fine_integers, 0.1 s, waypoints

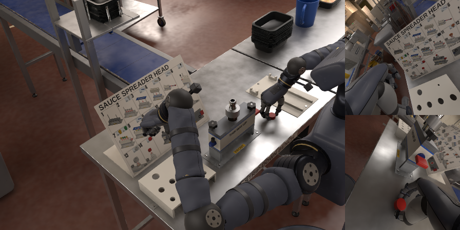R 366 -163 15, 0 0 -100, 41 91 0, 27, tips 15 24 125, 24 66 125, 7 67 126, -10 40 66, -21 39 60. L 461 364 248, 0 0 -100, -100 -9 0, 29, tips 16 -16 107, 16 -78 108, 6 -43 74, -10 -40 66, -22 -39 60. Base. Camera -195 908 1070, 55 -51 -66, -73 -68 -9
36606,-16293,1513,6561,30720,16,2725,1497,2408,12473,2352,6575,12533,653,6692,12578,-986,4030,6569,-2136,3912,5956,46100,36440,24788,23143,-21233,-1,2929,1602,-1620,10681,1623,-7763,10764,645,-4334,7400,-991,-4020,6614,-2160,-3869,5983,0,0,0

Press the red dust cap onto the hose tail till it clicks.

36602,-16324,1517,6558,30724,20,946,1683,3971,12168,2356,6235,12438,574,5917,12368,-986,4030,6318,-2086,3912,5706,46116,36431,24787,23157,-21205,-20,2960,1605,-1565,10677,1627,-7715,10725,573,-4398,7374,-991,-4019,6621,-2127,-3859,5925,-24,5,9
